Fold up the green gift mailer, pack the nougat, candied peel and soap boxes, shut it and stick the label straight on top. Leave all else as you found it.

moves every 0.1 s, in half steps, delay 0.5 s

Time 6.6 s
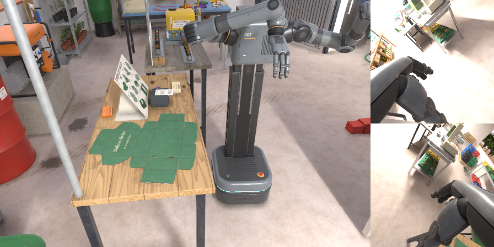C534 R595612518500600500502500400096t517487622i529606623m506607625r482607621e506583559 L711610543500600500497500600096t517513622i529394623m506393625r482393621e719623631

L497498500
R497498500 B503500501
B508500499
L499500496 B514500499
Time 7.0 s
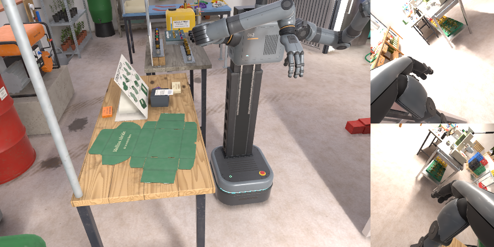C534 R607612518500600500512500401096t517487622i529606623m506607625r482607621e516583550 L720610554500600500488500599096t517513622i529394623m506393625r482393621e720623644

B521500499
B527500500
B533500500
B538500500
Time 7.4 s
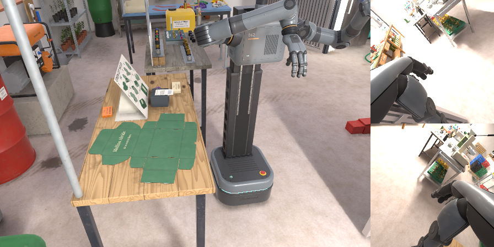C534 R609612518500600500513500401096t517487622i529606623m506607625r482607621e518583548 L722610556500600500486500599096t517513622i529394623m506393625r482393621e720623647

B544500500
R500502497 B549500500
B553500500
B557500500
